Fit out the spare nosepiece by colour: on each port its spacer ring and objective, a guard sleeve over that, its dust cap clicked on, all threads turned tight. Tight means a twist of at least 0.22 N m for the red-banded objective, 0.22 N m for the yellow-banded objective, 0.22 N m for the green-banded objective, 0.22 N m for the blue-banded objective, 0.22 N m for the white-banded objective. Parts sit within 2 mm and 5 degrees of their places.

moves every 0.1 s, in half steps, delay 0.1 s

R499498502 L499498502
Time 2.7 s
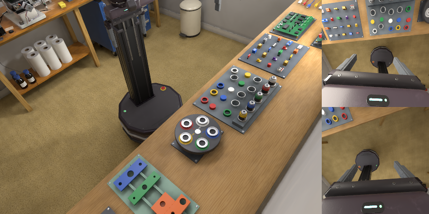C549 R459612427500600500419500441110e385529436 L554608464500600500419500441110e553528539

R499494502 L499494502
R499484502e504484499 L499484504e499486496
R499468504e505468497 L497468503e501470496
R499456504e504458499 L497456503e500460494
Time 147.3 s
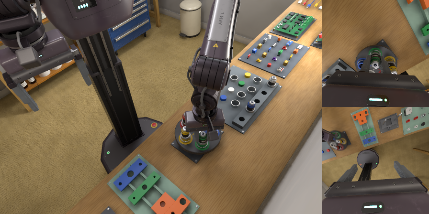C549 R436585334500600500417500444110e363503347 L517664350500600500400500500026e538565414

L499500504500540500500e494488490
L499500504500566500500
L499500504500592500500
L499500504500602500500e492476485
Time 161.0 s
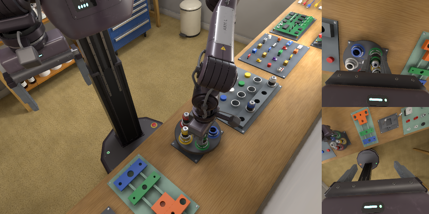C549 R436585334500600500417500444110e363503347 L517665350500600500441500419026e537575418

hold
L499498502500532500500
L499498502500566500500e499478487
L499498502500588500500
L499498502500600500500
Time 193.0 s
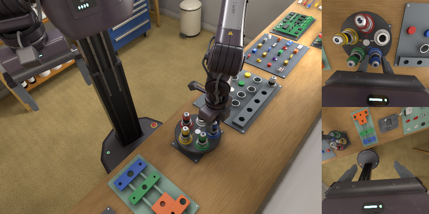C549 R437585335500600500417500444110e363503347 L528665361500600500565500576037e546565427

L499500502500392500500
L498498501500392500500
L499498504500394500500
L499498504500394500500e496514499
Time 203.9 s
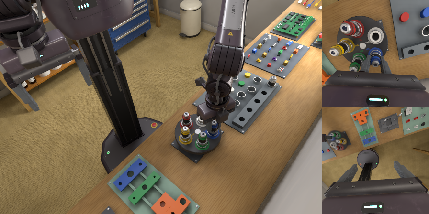C549 R437585334500600500417500444110e363503347 L528665361500600500591500542027e546563426

hold
L497498503500526500500
L497498503500554500500
L499498502500566500500
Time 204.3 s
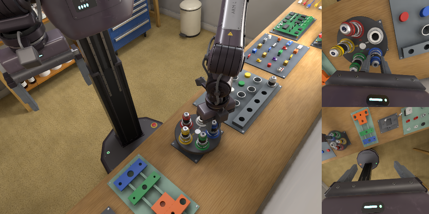C549 R437585335500600500417500444110e363503347 L528665361500600500594500535027e546563425

L500498500500562500500
L500498500500538500500
hold
L499498504498506499500
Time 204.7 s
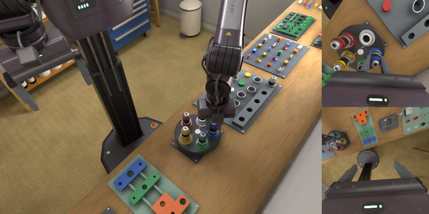C549 R437585334500600500417500444110e363503347 L528665361500600500600500497027e546560424

hold
hold
L499498504500502500511
hold
hold
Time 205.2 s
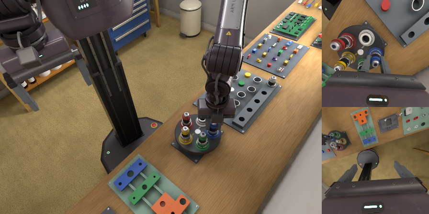C549 R437585334500600500417500444110e363503347 L528665361500600500600500495027e546560425

hold
hold
hold
L500498500
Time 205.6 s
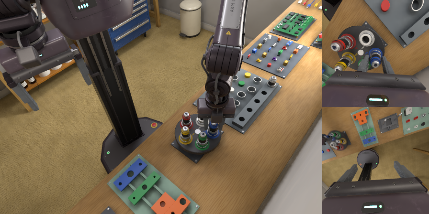C549 R436585335500600500417500444110e363503347 L528665362500600500600500494038e546560425

L499488502
L499474502500498500500
L503452505500488500500
L508438510500474500500
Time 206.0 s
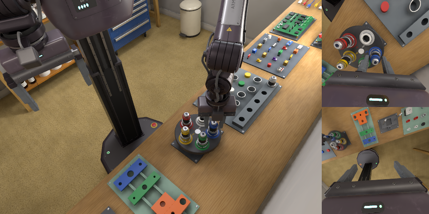C549 R437585334500600500417500444110e363503347 L528661361500600500600500496038e546559425

L522450525500446500500e515480527
L541468538500420500500
L560484554500408500500
L571496565500404500500
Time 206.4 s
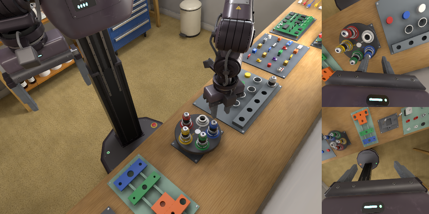C549 R436585334500600500417500444110e363502346 L535651367500600500590500543038e550555433

L579500569500402500500
L580500570500404500500
L579498569500406500500
L579498569500404500500
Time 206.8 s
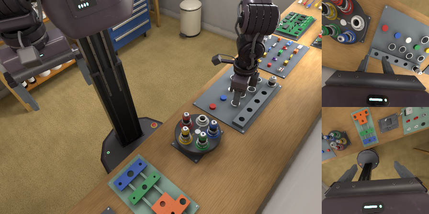C549 R437585335500600500417500444110e363502346 L553651382500600500537500593038e555557450

L579500569500404500500e504500555
L579498569500404500500e502498546
L579498569500404500500e498500545
L578498571500404500500e498502539
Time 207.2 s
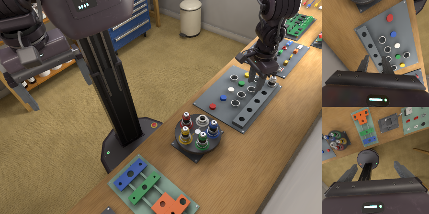C549 R437585335500600500417500444110e363503347 L571651398500600500464500593038e556557464

L575498568500404500500e498500531
L572498563500406500500
L564498555500406500500
L553500550502404501500
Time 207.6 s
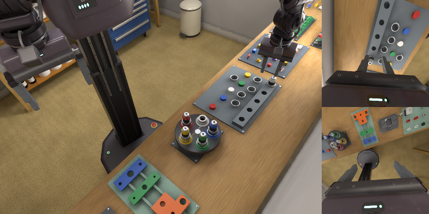C549 R437585335500600500417500444110e363503347 L588651413500600500410500544038e555557473

L541502538502404499500
L529508529501406498500
L516526519500412500500
L509544511500422500500
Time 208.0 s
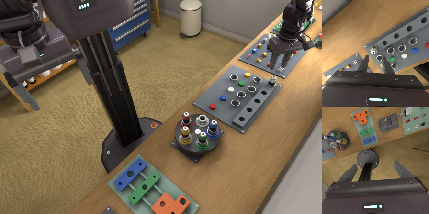C549 R437585335500600500417500444110e363503347 L597654420500600500404500473038e555559475

L503548503501448498500
L498542501501474498500e501512480
L496526501500488500500
L496510499
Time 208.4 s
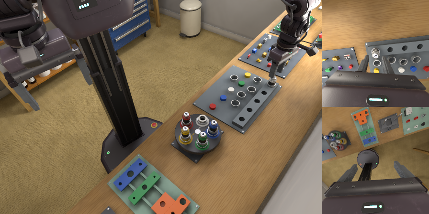C549 R437585335500600500417500444110e363503347 L598664421500600501419500442038e555562472

hold
L498498501
hold
hold
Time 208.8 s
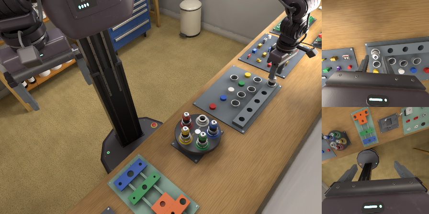C549 R437585335500600500417500444110e363503347 L598665421499600500419500441038e555563471

hold
hold
L496496501
L494496500
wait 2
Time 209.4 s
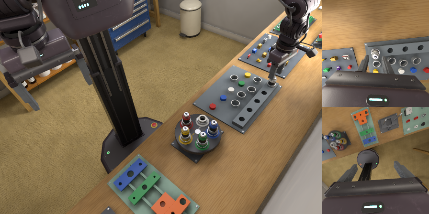C549 R437585335500600500417500444110e363503347 L598665421499600500419500441038e555563472

hold
L496514499
L496530499
L496536499
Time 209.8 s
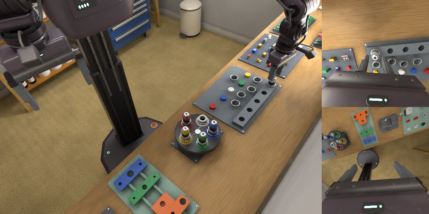C549 R437585335500600500417500444110e363503347 L598667421499600500419500441038e555563471

L498536499
L498526501
L496514501
L498504501
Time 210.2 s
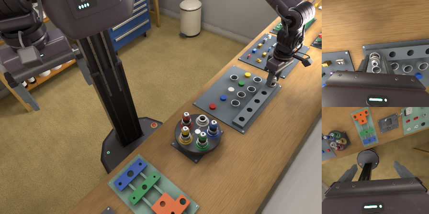C549 R437585335500600500417500444110e363503347 L598674421499600500419500441038e554567468

L497500503
hold
L498498501500500500462
hold
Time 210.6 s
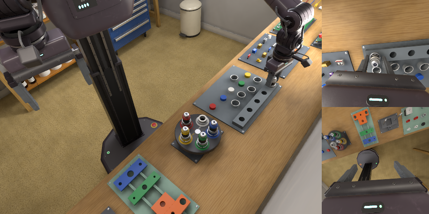C549 R437585335500600500417500444110e363503347 L598675421499600500419500441038e554567468

hold
hold
hold
hold
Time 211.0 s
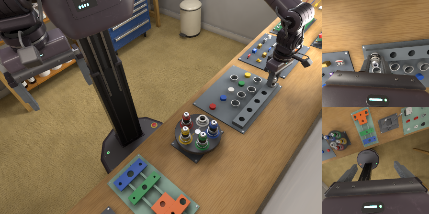C549 R437585335500600500417500444110e363503347 L598675421499600500419500441026e554568467

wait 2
L496486499
L496472499
L492446498
L485424496
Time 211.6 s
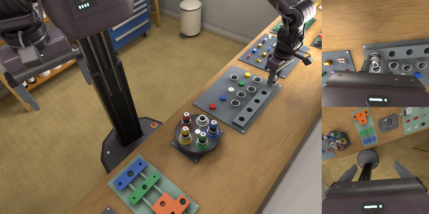C549 R437585335500600500417500444110e363503347 L598671421499600501419500441027e554566468

L470420488500498500500
L453432475500494500500
L432458461500494500500
L418482453500496500500
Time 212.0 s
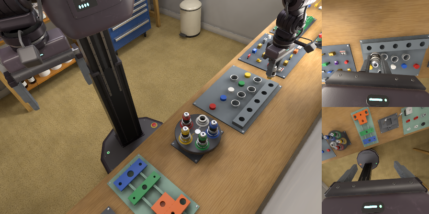C549 R437585335500600500417500444110e363503347 L590656416500600500421500439026e554561475

L410494449500494500500e503502482
L407496447500494500500e503506474
L407498447500496500500e503510466
L408498450500496500500e503514459
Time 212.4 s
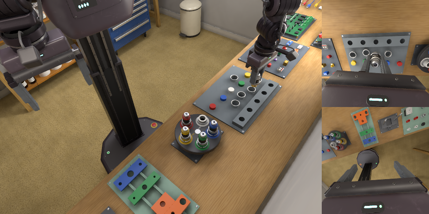C549 R437585335500600500417500444110e363502346 L571655404500600500423500436026e555561473

L408498448500494500500e503514453
L407498447499494502500e502512449
L407498447499496502500e500508440
L408496448500496500500e498504433
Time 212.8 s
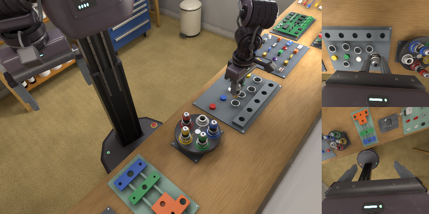C549 R437585335500600500417500444110e363503347 L550655393500600500426500433026e555563464

L410496449500494500500e495500428
L416498452500494500500e493492428
L424498459498496499500
L437498464498496501500e487500442
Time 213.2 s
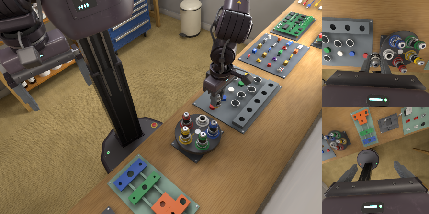C549 R437585334500600500417500444110e363503347 L531655381500600500429500430026e554563449

L451498474499494502500e488492451
L464496482500494500500e490494462
L476498489500496500500e491500473
L487502494500496500500
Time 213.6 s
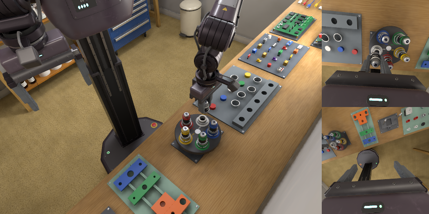C549 R437585334500600500417500444110e363503347 L521655375500600500431500427026e552562439

L494510498
L498520501
L499518502
L499512502
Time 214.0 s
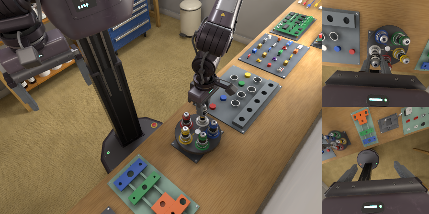C549 R437585335500600500417500444110e363503347 L520658375500600500433500426026e551564437

hold
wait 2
L499498502
hold
L501500504
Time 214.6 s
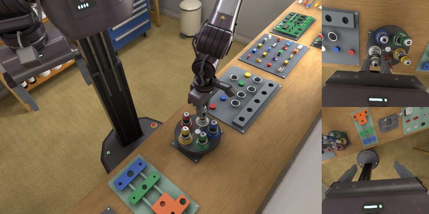C549 R437585335500600500417500444110e363503347 L520659375500600500433500426026e551565437

hold
hold
L499498502
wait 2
L499502502
L499506502
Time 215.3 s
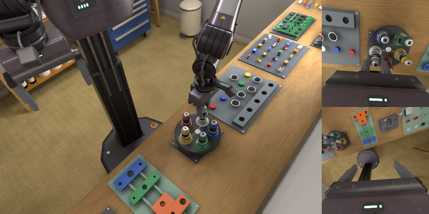C549 R437585334500600500417500444110e363503347 L521659375500600500433500426026e551565437

L499508502
L499508502
L498508501
L498510501
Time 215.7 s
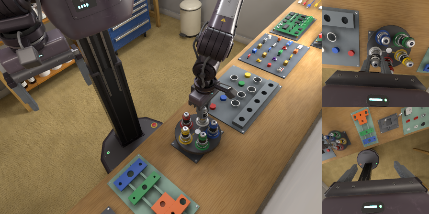C549 R437585334500600500417500444110e363503347 L521661375500600500433500426026e550566437

L499510504
L499508504
L499508502
hold
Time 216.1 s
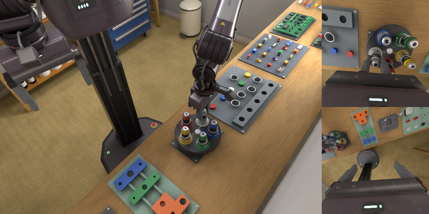C549 R437585334500600500417500444110e363503347 L521664375500600500433500426026e550567437

hold
hold
L499502502500530500500
L499502502500566500500
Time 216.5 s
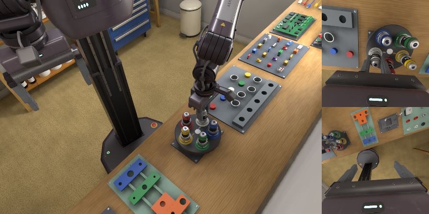C549 R437585335500600500417500444110e363503347 L521664375500600500433500426026e550567436

L499502502500588500500e499482487
L499502502500600500500
L499502502500608500500
L499502502500610500500e498478485
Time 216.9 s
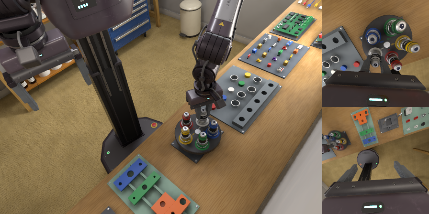C549 R436585335500600500417500444110e363503347 L521664375500600500402500479026e550564435

L499502502500608500500
L499502502500608500500
L499502502500608500500e496478484
L499502502500608500500
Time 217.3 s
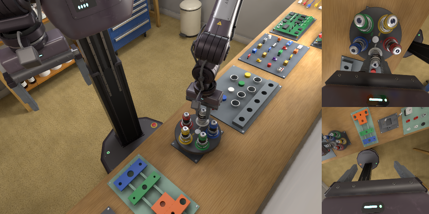C549 R436585335500600500417500444110e363503347 L521664375500600500418500558026e550559433

L499502502500608500500
L499502502500602500500e493476481
L499502502500578500500
L499502502500552500500
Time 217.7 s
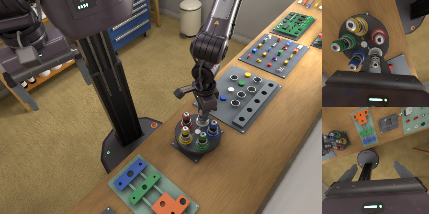C549 R436585335500600500417500444110e363503347 L521664375500600500485500599026e549554430

L499502502500538500500
L499502502500536500500
L499502502500536500500
L499502502500540500500e497502495
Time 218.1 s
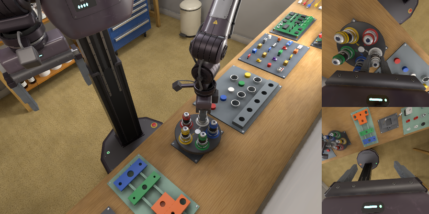C549 R436585335500600500417500444110e363503347 L521664375500600500519500598026e549551428

L499502502500566500500
Re504500499 L499502502500594500500e499504498
L499502502500606500500
L499502502500602500500e499510498
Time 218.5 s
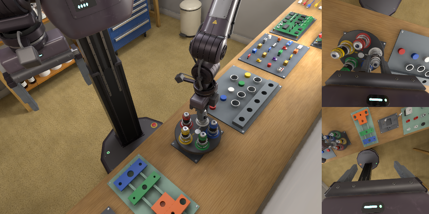C549 R436585335500600500417500444110e363503347 L521664375500600500564500577026e548551428

L499502502500578500500
L499502502500550500500
L499502502500538500500
L499502502500536500500
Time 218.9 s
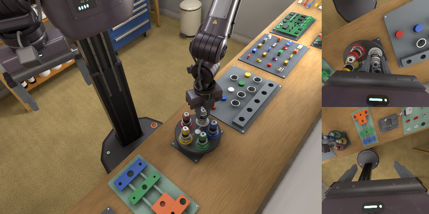C549 R437585335500600500417500445110e363503347 L521664375500600500596500528026e548551428

L499502502500536500500e501508498
Re505500495 L499502502500542500500e501514502
L499502502500566500500
Re505500495 L499502502500588500500e499504498
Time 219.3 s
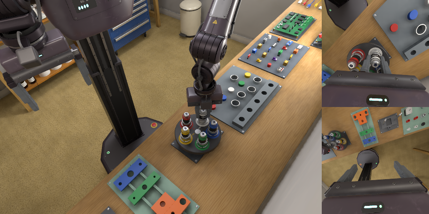C549 R437585335500600500417500444110e363503347 L521664375500600500600500499026e549551429

L499502502500574500500
L499502502500550500500
L499502502500540500500
L499502502500536500500e499508498
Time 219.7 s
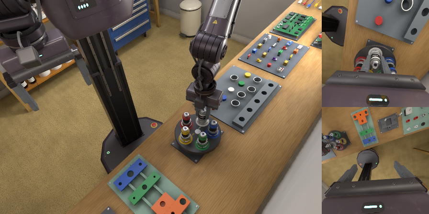C549 R436585335500600500417500444110e363503346 L521664375500600500586500449026e548551428

Re505500497 L499502502500536500500e501514502
L499502502500540500500
Re503500497 L498502501500566500500e497504495
Re505500497 L498502501500594500500e497502495
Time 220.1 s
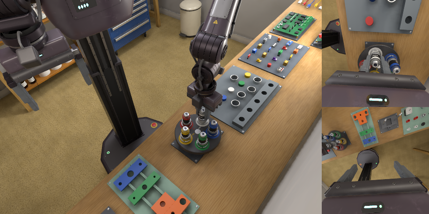C549 R437585335500600500417500444110e363503346 L521664375500600500567500426026e549551428

L498502501500606500500
L498502501500600500510
L499502502500566500500
L499502502500530500500
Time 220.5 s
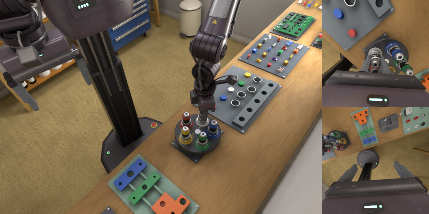C549 R437585335500600500417500444110e363503346 L521664375500600500500500400026e548549427

L499502502500512500500
L499498502500508500500
L499498502500508500500
L499498504500508500500
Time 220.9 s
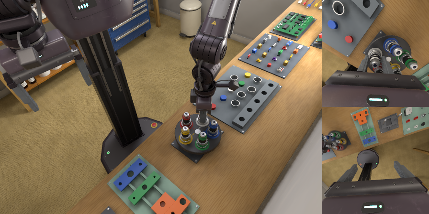C549 R437585334500600500417500444110e363503346 L521665375500600500484500401036e547548426

hold
hold
hold
L499500502500468500500
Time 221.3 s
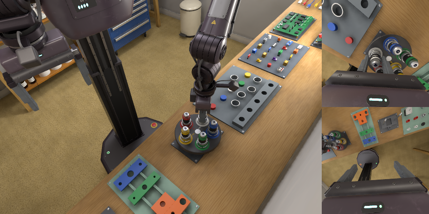C549 R436585335500600500417500444110e363503346 L521665375499600500481500402036e547548426

L498500501500434500500
L499498502498414499500
L499498502500400500500
L499500502500394500500
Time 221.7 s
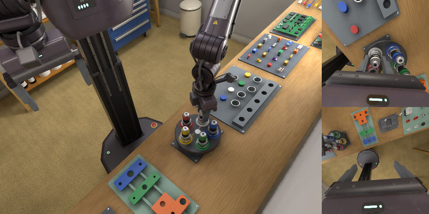C549 R436585334500600500417500444110e363503346 L521665375500600500533500405036e549551428

L499500502500394500500
L499498502500394500500
L499498502500394500500e500522506
L499500502501394498500
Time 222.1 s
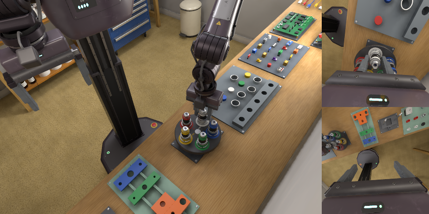C549 R437585334500600500417500444110e363503346 L521665375500600500592500460036e550557432

L498500501500392500500
L499498502498394499500
L499498502500394500500e499518504
L499500502500394500500
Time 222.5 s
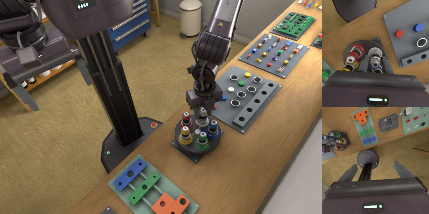C549 R436585334500600500417500444110e363503346 L521665375500600500592500540036e550562434

L499498502500394500500
L499498504500394500500
L499500504500394500500
L498500501500392500500e496516499
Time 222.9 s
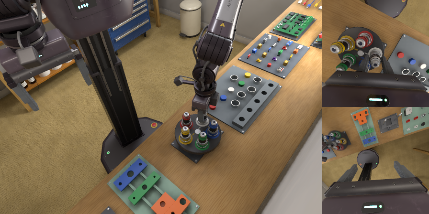C549 R437585334500600500417500444110e363503346 L521665375500600500533500594036e550566436

L499498502500392500500
L499498502500394500500
L499500502500394500500e497506497
L498500501500394500500e498498493
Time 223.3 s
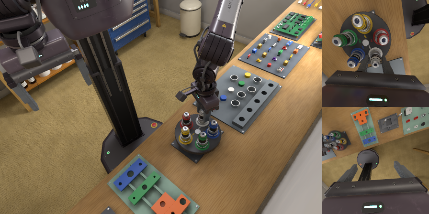C549 R437585334500600500417500444110e363504346 L521665375500600500453500588036e550570438

L498498499500394500500e497502495
L499498502500392500500e499498496
L499498502500392500500
L499498502500394500500e499502498
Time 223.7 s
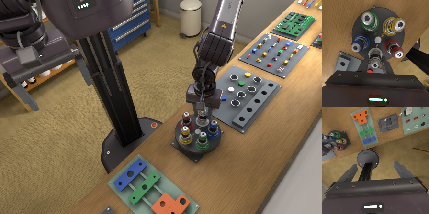C549 R437585334500600500417500444110e363503346 L521665375500600500403500525036e550570437

L499500504500394500500e499496496
L499498502500394500500
L498498501500398500463
L499500502500426500500
